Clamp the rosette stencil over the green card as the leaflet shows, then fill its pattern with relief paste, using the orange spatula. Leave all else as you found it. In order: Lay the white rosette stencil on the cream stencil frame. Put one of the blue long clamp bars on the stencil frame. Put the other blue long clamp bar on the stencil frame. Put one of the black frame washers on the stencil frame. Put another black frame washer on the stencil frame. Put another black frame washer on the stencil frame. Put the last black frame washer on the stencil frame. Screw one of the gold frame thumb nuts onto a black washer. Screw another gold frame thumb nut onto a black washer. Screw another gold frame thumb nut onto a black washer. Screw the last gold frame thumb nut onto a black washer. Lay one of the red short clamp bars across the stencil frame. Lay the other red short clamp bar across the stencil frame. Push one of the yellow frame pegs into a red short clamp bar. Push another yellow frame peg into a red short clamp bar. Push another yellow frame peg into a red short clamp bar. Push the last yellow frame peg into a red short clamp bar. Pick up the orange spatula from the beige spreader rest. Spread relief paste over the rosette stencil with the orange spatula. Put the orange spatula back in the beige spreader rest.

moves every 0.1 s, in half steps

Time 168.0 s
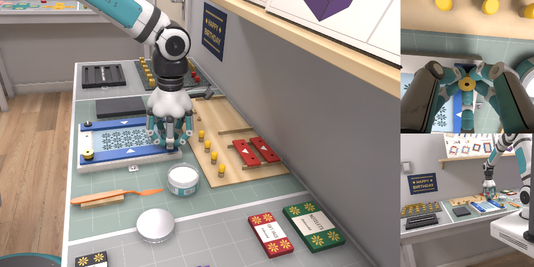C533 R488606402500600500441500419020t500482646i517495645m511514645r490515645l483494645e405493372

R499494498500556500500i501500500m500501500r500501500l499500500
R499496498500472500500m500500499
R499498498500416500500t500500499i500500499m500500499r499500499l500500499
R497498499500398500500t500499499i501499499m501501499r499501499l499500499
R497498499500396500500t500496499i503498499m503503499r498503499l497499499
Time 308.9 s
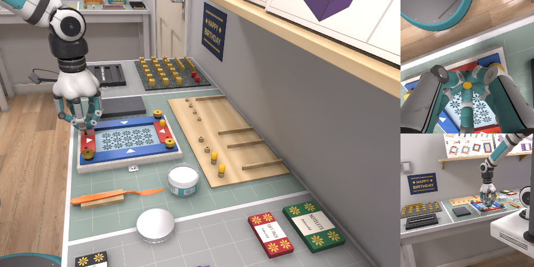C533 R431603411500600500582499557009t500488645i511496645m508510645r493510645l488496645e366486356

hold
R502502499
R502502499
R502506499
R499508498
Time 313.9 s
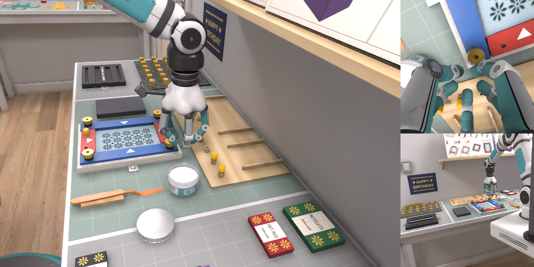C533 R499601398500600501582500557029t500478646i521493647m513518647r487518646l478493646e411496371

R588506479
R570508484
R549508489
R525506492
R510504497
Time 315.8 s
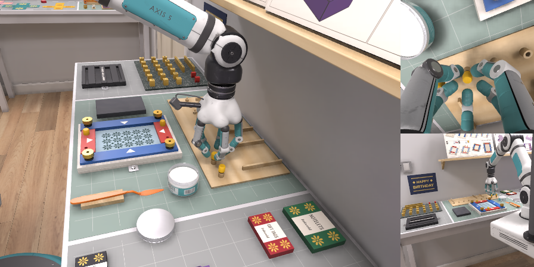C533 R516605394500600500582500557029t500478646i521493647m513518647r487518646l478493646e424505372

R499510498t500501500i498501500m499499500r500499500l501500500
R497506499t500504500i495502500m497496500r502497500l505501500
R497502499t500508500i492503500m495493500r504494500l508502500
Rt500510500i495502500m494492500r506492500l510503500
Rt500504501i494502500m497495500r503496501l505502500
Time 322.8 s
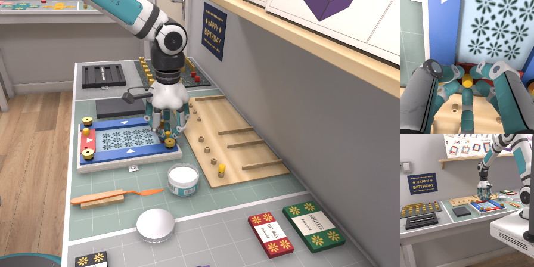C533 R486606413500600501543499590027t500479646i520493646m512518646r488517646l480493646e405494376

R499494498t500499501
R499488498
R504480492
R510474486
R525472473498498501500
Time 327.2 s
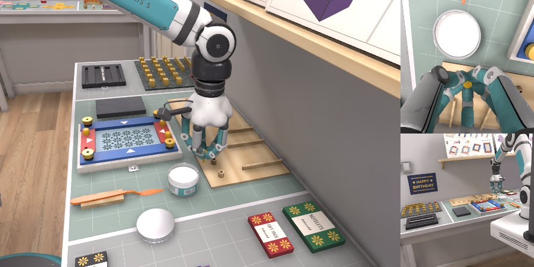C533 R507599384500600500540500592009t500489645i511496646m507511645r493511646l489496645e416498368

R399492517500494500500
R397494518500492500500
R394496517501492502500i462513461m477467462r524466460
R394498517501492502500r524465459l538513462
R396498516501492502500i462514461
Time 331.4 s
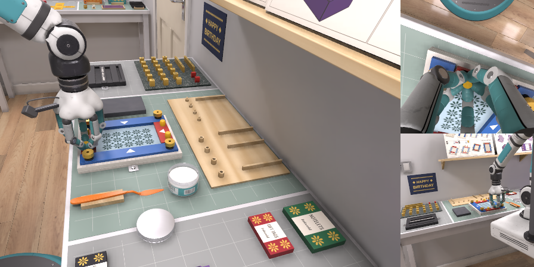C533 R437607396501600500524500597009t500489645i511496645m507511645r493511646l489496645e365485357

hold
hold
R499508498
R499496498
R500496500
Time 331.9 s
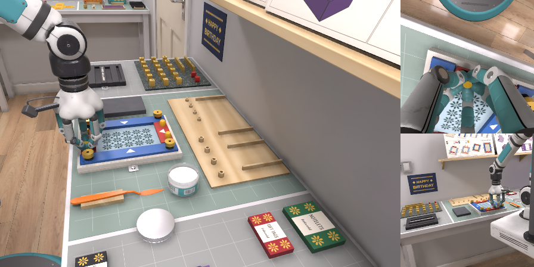C533 R437607396500600500524500597009t500489645i511496645m507511645r493511646l489496645e364486356

R500496500
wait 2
Rt500517489i476508482m486480483r515479482l523508483
Rt500501500i499500500m500499500r500499500l501500500
Rt500499500i501500500m500501500r500501500l499500500
hold
Rt500500499m500500499r500500499
Rt500500499i500500499m500500499r500500499l500500499
Rt500496499i504499499m503503499r498503499l496499499
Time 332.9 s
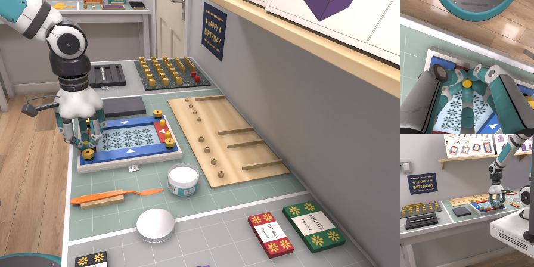C533 R437607396500600500524500597015t500486646i514495646m509513646r491513647l486495646e364486356

Rt500493500i507498500m504506500r496505500l493498500
Rt500493501i507498500m504505501r496505500
Rt500496501i504499501m502503501l496499501
R499498498t500496501i504499501m502502501r497503501l496499501
R499494498t500494501i506498501m504505501r496505501l494498501
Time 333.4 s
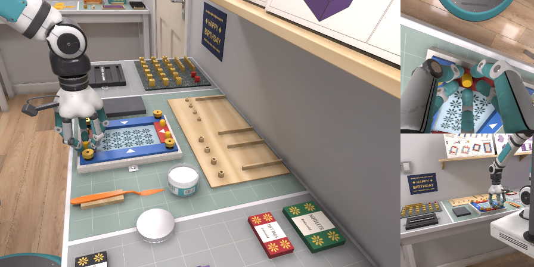C533 R437606397500600500524500597029t500478646i521493646m513518646r487518646l479493646e364486356

R501488502502506499500t500491500i509497500m506507500r494507500l491497500
R499482509501516497500t500491500i509497500m505507500r495507500l491497500
R499478509501524497500m504505500l494498500
R502478506502524499500
R506480494501514502500i501500500r499501500
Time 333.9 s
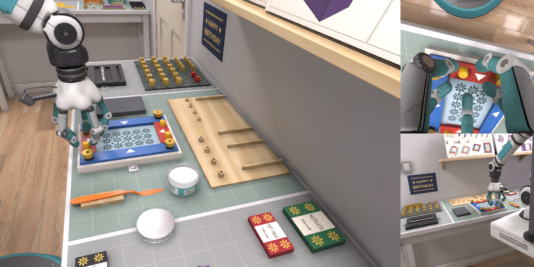C533 R437601398501600501538498592049t500467647i531490646m519526646r481526647l469490647e361486354

R511482475498500507500
R514484464498496507500
R513488460497502505500
R509490468497516503500
R504490480499534498500
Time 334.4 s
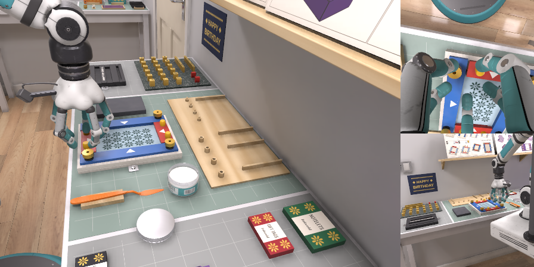C533 R440598390497600500543502590050t500467647i531490646m520526646r481527647l469490647e360486355

R499494490500538494500
R497496497501530496500
R497498499499518498500
hold
hold
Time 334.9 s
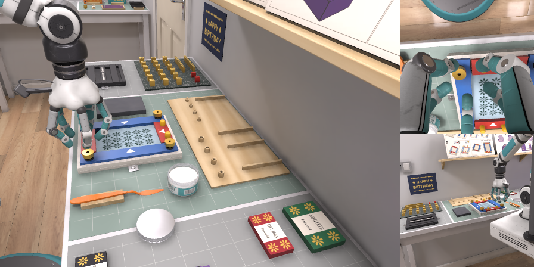C533 R439597389500600500563500578050t500467647i531490646m520526646r481527647l469490647e357487354

hold
hold
R502500499
R504500499
hold
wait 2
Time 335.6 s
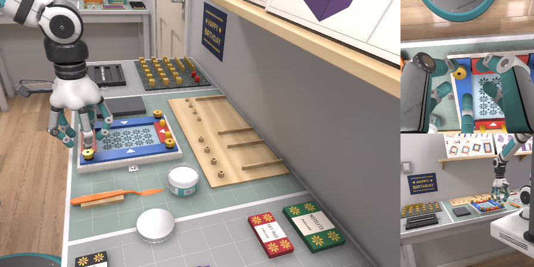C533 R440597389500600500563500578050t500467647i531490646m520526646r481527647l469490647e357487354

B496501500
B484505500
B471509500
B464511500
B470509500
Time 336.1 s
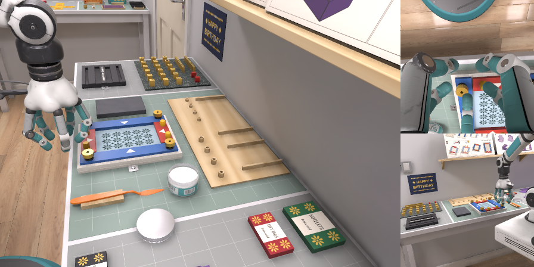C533 R427597385500600500563500578050t500467647i531490646m520526646r481527647l469490647e346487350

B484505500
hold
hold
hold
hold
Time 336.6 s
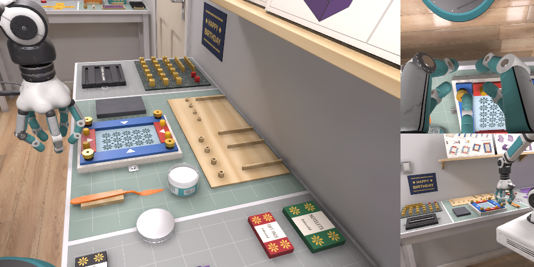C533 R426597384500600500563500578050t500467647i531490646m520526646r481527647l469490647e343487349

hold
hold
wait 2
Rt500495502i509497503m503505502r497505502l491497503
Rt500478505i526492506m513518505r487518505l474491506
Rt500463504i562480495m523532504r477532504l438480495
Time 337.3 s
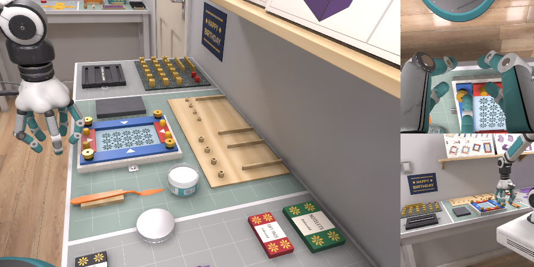C533 R425597384500600500563500578065t500459649i541487650m524532649r477533649l459487650e343487349

Rt500456499i567478484m526536499r472538498l433479484
Rt500465495i551483479m521530495r478530495l449484479
Rt500479495i525492484l475492484
Ri510497492m506508497l490497492
Rl496498496
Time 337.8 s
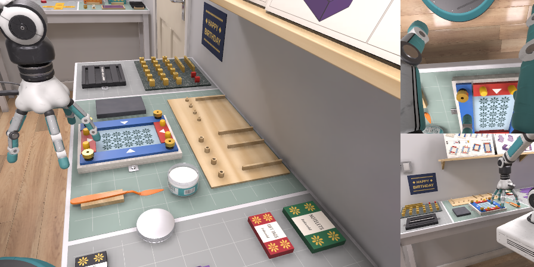C533 R425597384500600500563500578158t500410647i610464632m552572647r448572647l390465632e343487349

Rt500500499i503499497l497499497
Rt500504500m500499500r500499500
R503500497500504500500t500508500m498497500r503496500
R506502494500512500500t500510501m495494500r505494500
R515504489501522502500t500511500m494492499r506492499
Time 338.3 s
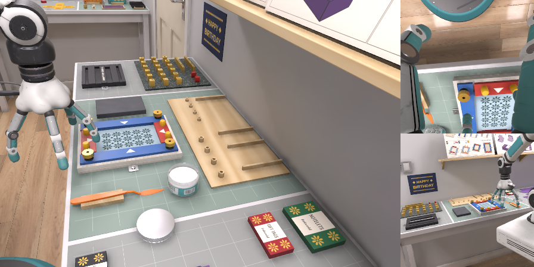C533 R426597384500600500566500575152t500418647i611464631m550569647r450569647l390464632e343486350

R522506485499534503500t500508500m494492499r506492499
R529508480497546503500t500506500m494492500r506492500
R535508476497554503500t500504500m494492500r506492500
R536508474498556501500t500505500m494491500r506491500
R534508475498556501500t500506500m493491500r506491500
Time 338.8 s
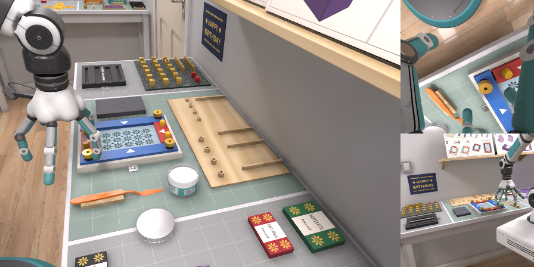C533 R434599378497600499592503540123t500429647i611464631m540556647r460556647l390464631e352485353

R528508474497556499500t500507500m493491500r506491500
R526506475499558496500t500507500m493491500r507491500
R523504474501558496500t500507500m493491500r507491500
R523506472501556497500t500508500m493490500r507491500
R523506474499556498500t500508500m493490500r507490500
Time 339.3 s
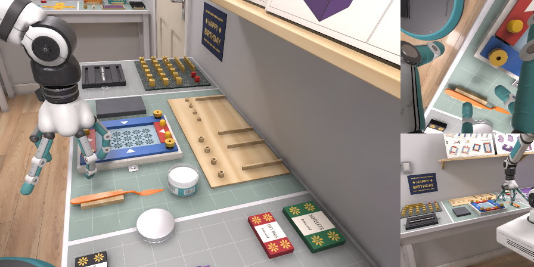C533 R441601372498600500599502486094t500440647i611464631m530542647r470542647l389464631e357485355

R523504474499558496500t500508500m493490500r507490500
R523504474501558496500t500509500m493491500r507490500
R523506474501556497500t500510500m493491500r507490500
R525508473499556498500t500511500m493491500r507491500
R526506475499558498500t500511500m493490500r507491500
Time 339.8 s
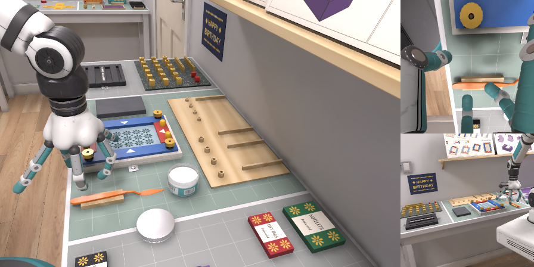C533 R448603365501600501577500436060t500454647i611464631m520528647r480528647l389464631e363486355

R526506475502558499500t500511500m493490500r507491500
R526508475502554499500t500511500m497495500r503495500
R524510478500546500500t500511499m497495499r503495499
R517510482500538500500t500511499
R511508488500526500500t500506500m499498500
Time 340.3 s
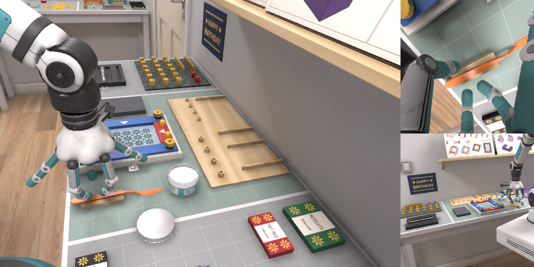C533 R455606359501600501539501408034t500472646i611464631m513519646r486519647l389464631e370486355

R506506494499512498500t500504500r501499500
R501504497499504498500t500501500m499499500r501499500
Rt500506498i501500499m496495498r504495498l499500499
Rt500502500i502499498m499500500r500499500l498499498
Rt500504499i502500498m498498499r502497499
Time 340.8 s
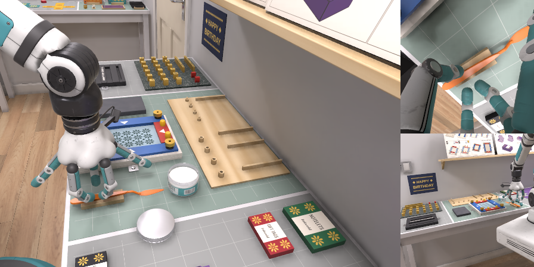C533 R456607358502600501533500406024t500479646i610464631m511516646r489516646l390464632e371487355

Rt500499501i503499497m502502501r498502501l497499497
R500504500
R500512500t500499501
R500514500
R500512500t500501500i502499498m499499500r501500500
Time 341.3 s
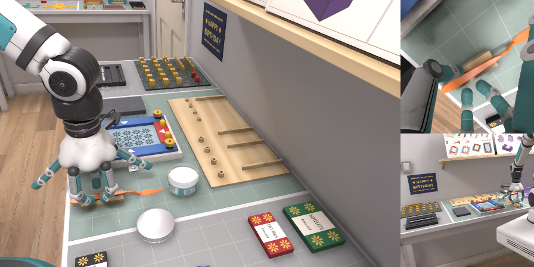C533 R456609358502600501533500406027t500478647i611464631m513517647r487517646l389464630e372487355

R498510501t500504500m497496500r503497500
R498506501t500505500r503496500
Rt500505500m497496500r503496500
Rt500505500m497496500r503496500
Rt500505500m497496500r503496500
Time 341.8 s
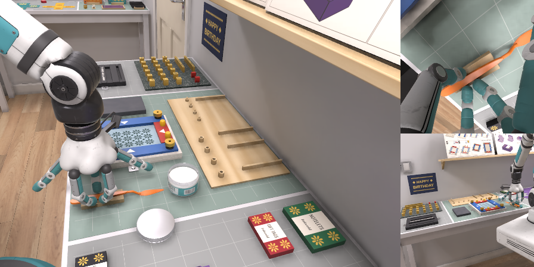C533 R456610358502600501533500406016t500484647i613463629m509513647r491513647l389464631e373487355

Rt500505500m497495500r503496500
Rm496495500r503495500
R497500497t500502498m498498498r501498498l499500499
R492502494t500506496i498501502m497496496r503496496l501500500
R486502490i496501504l503501502
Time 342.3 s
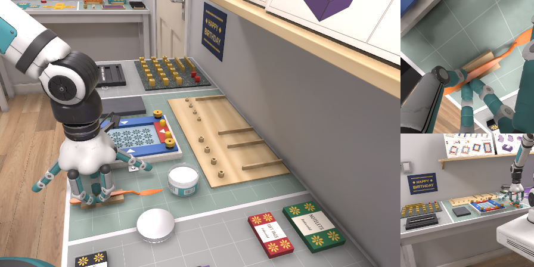C533 R455610358502600501533500406009t500487647i612463630m507509647r493510646l390464632e372487355

R483500486t500506497i495502504l503501502
R486500488i496502504m497497498l501500501
R488500489t500503499i497501503m497497498r502497499l498499498
Rt500500499i499500501m499499499r501499499l496499497
Rt500492501i502499498m503506500r496505500l496499497
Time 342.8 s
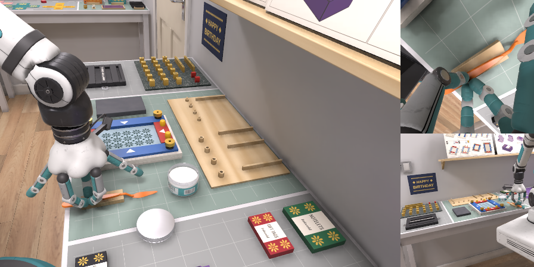C533 R452610355502600501533500406005t500491645i607465635m507508646r493509645l395466636e369486355

Rt500486502i504499497m507511501r493510501l493498494
Rt500485502m507511501r493511501l494498494
Rt500488501i504499497r495507501l496499496
Rt500496501i504499496l497499497
Rt500499500l498499498
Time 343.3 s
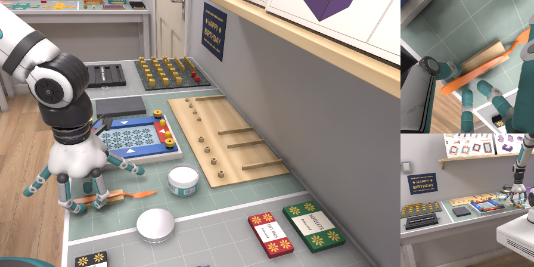C533 R452610355502600501533500406034t500474647i611464631m514519646r486520646l391465633e370486355

R497500499t500501500i503499497
R486498494501500496500i502499498l496499496
R472496490503500491500t500501500i503499496
R462496487505500488500
R462496487505500488500i503499497
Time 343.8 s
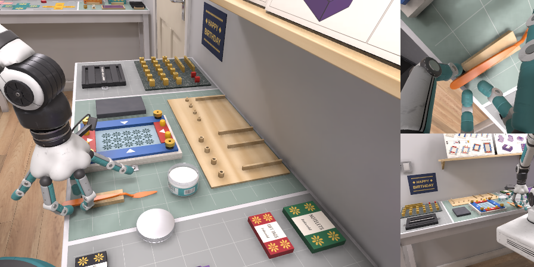C533 R446610353509600503533500406033t500475647i610464632m514520646r486520646l390465632e362486355

R474498491503500491500i502499498
hold
Ri503499497
hold
hold
R500502500
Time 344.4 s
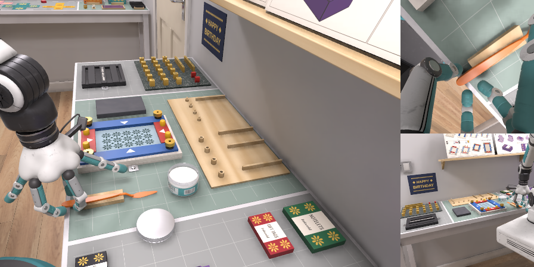C533 R444610353512599504533500406033t500475647i611464631m514520646r486520646l390465632e356485355

R502508499t500501500i502499498l497499497
R502510499t500505500m498497500r502497500
R502508499m497496500
Rt500505500r503497500
Rt500505500m497496500r503496500
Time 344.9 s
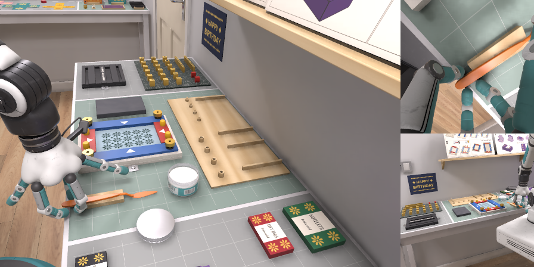C533 R444612353512599504533500406025t500480647i613463629m512517646r487517646l390465632e358485355

Rt500505500m497496500
Rt500505500m497496500r503496500
R499500498t500505500m497496500r503496500
Rt500501500m500499500r503496500
R500496500t500504497m498497498r502497498
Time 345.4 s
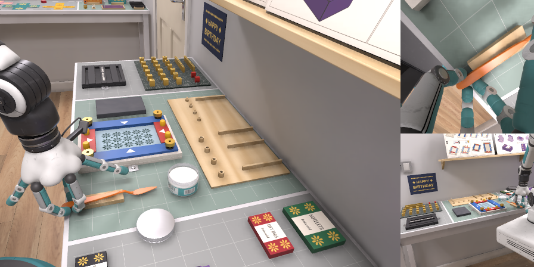C533 R444612353512599504533500406016t500485648i613463629m510513648r491513647l390465632e358485355

R500490500t500515490i498501502m492489492r507490492l499499499
R506474498497498499500t500527481i495502504m485480484r513481485l502500501
R516460497493496498500t500534472i493503506m482474476r517475477l505501504
R530444495489490497500i493502506m484474477r516476479l506502505
R544432492482482497500t500532473i495501504r515476479l506502505
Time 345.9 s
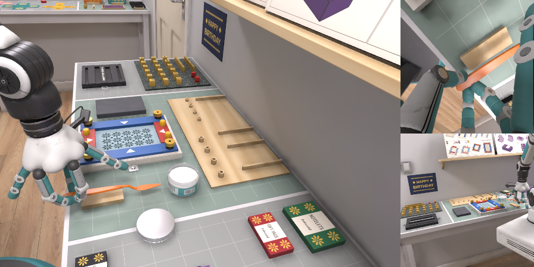C533 R448603352513599500537495407011t500488645i603467638m506512645r494512645l394465635e355485355

R556428491478476497500l506502505
R567430492474468498500i498501501m486473478
R569440493471458501500
R569452493470448503500i499501501r513475480
R571460492469440508500i496501503
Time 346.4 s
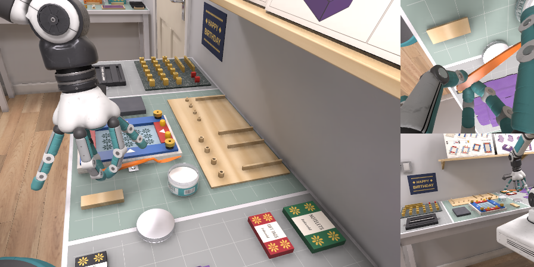C533 R465586349517597480567474430011t500488645i600468640m506512645r494512645l401468640e361486355

R571466492468434512500
R571470492467434517500i499500500m487473478
R572470494466436519500
R575468493466440519500
R581466491464444520500
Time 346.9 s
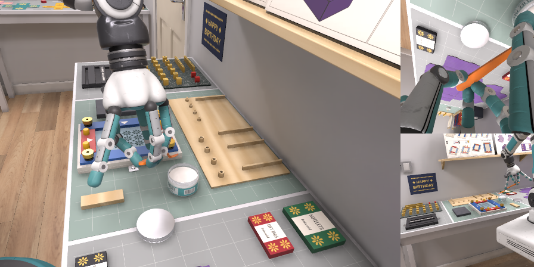C533 R486577347519590462596475490011t500488645i595469643m507512645r493512645l401468641e378488358

R585464490465452522500m487472478r512474480
R587466491465458522500
R577474492471468520500
R558484492478476515500
R534492494486484509500t500532474m488472478
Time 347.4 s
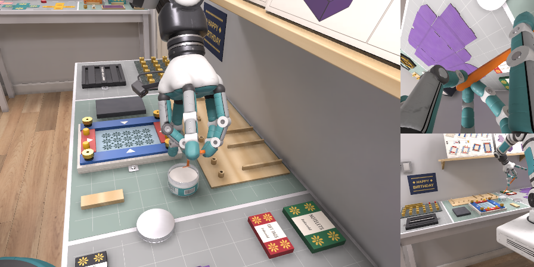C533 R507569345519581444595498530011t500488645i594469644m507512645r493512645l401468641e397496362

R513498496492492502500
R504500499
hold
hold
R497500499m489471478r511474480
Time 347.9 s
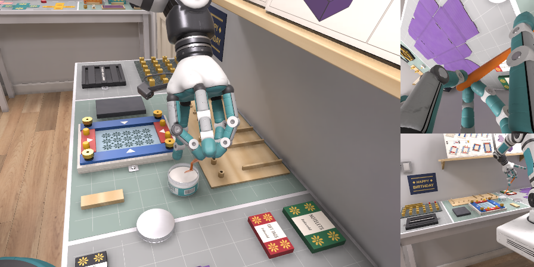C533 R509569344520579442594500534011t500488645i594469644m507512645r493512645l401468641e399497363

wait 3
R497496499
hold
R497498499
hold
R497498499m489471478r510474481
R497500499
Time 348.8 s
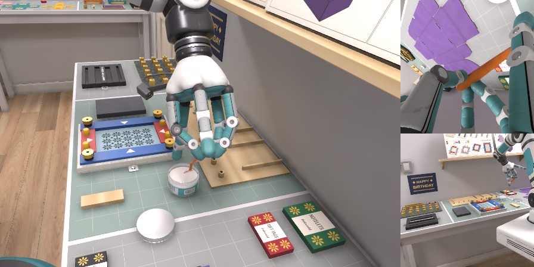C533 R509569344520579442594500533011t500487645i594469644m507512645r493512645l401468641e399497363

R497508499500502500500
R496518501
R495526506501502497500
R494528508501502497500
R493526513502502499500t500532473m490471478r509474481
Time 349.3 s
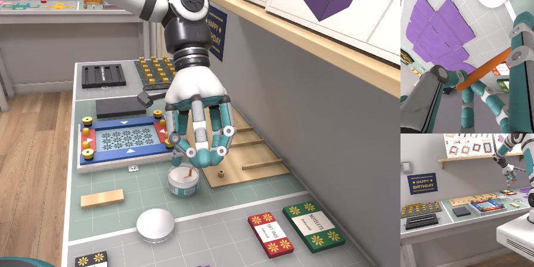C533 R509575345520579442595499532011t500487645i594469644m507512645r493512645l401468641e400497363

R493522517
R491516519
R491510519
R491504519
R491496518
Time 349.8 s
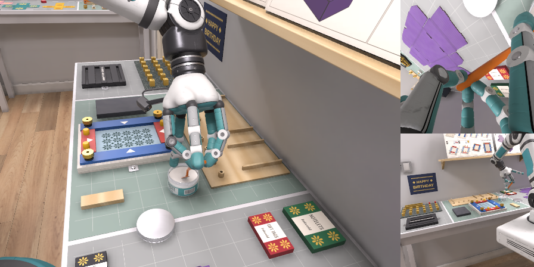C533 R507579351520579443595499531011t500487645i594469644m507512645r493511645l401468641e400498365

R493486513
R495474506m491471478r508474481
R498464501
R499460498
R497468499503500501500
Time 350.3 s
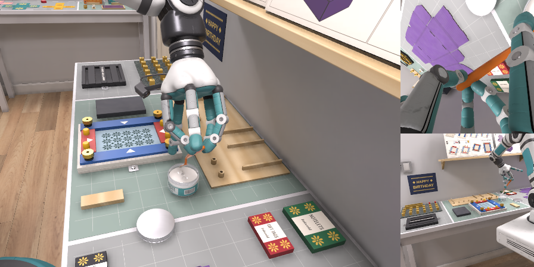C533 R506572353520580443595499531011t500487645i594469644m507511645r493511645l401468641e398497365

R494480506508500504500
R485498519513500508500
R475516535521498512500
R469532548530498514500m492470478r507474482
R465544555535500516500
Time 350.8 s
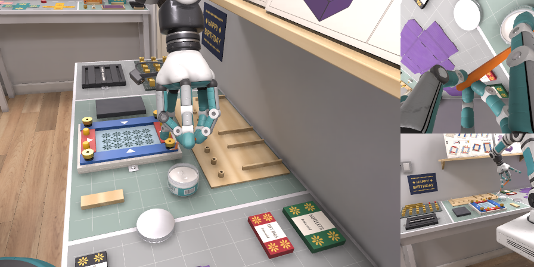C533 R501574361513589456595502533011t500487646i594469644m508511645r493511645l401468641e396496364

R464554560537502518500
R464562560539504517500
R464564560539506517500
R464566560537506518500
R466568559536504516500
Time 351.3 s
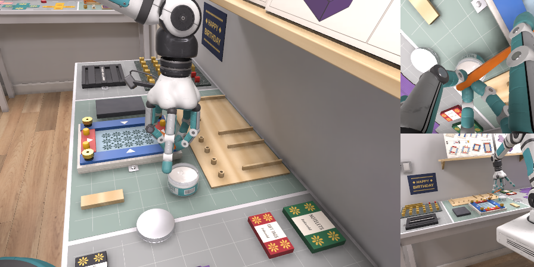C533 R491591378496599489595507530011t500487646i594469644m508511645r493511645l401468641e399497364

R468562552531502513500
R474552538525502511500
R483540524517502507500
R491524511509500503500
R495512504m492471479r506474483
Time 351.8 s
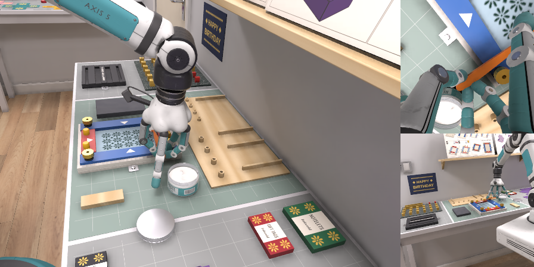C533 R485604388487599509595509531011t500487646i594469644m508511645r493511645l401468641e403499364

hold
hold
hold
R500504500497502499500
R503510501492502496500
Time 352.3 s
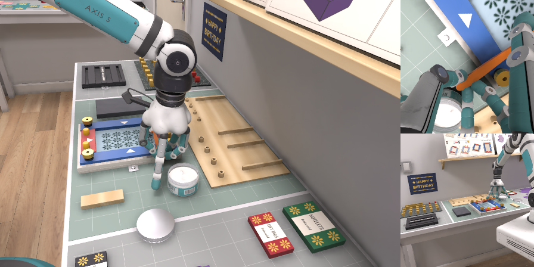C533 R485606389488599509595509530011t500487646i594469644m508511645r493511645l401468641e403499365

R501512502490500495500
R496510501488500495500
R491506499493498498500
R486502494
R478500490500496500500
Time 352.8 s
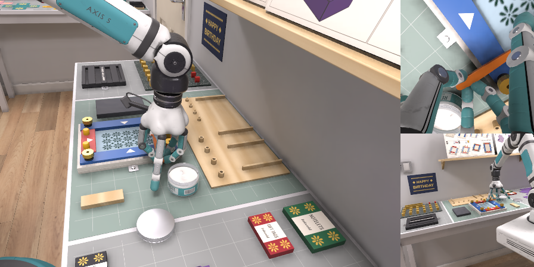C533 R484608389490600502595509530011t500487646i594469644m508511645r492511645l401468641e402499366

R472498490497494499500
R467498489497494499500m493470479r505474483
R467498489500494500500
R467498487501494502500
R465498488500494500500
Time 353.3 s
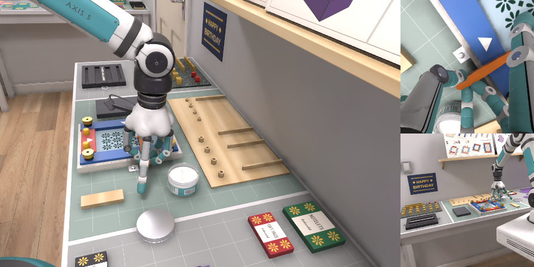C533 R476608386490600500593509536011t500487646i594469644m508511645r492511645l401468641e396495364

R465498488500494500500
R465498488500492500500
R465500488500492500500
R465500490500494500500
R465498490500494500500
